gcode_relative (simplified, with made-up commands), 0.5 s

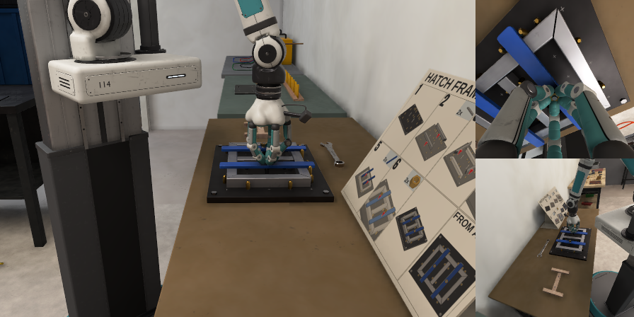R 370 256 924, -1 0 -100, -63 -78 1, 13, tips 0 -16 146, 14 -5 146, 8 11 145, -9 11 145, -14 -5 146. Base. Camera 1029 -380 1255, -72 60 -34, 64 77 -1

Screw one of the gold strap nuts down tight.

G91 G1 X0.0 Y-0.3 Z-0.1 A0.4 B0.1 C20.7 S15.5
M100 (thumb) 0.0 -8.7 3.9
M100 (index) 13.5 -2.9 6.9
M100 (middle) 7.6 10.1 6.1
M100 (ring) -5.5 10.5 6.0
M100 (little) -13.9 -2.3 7.2
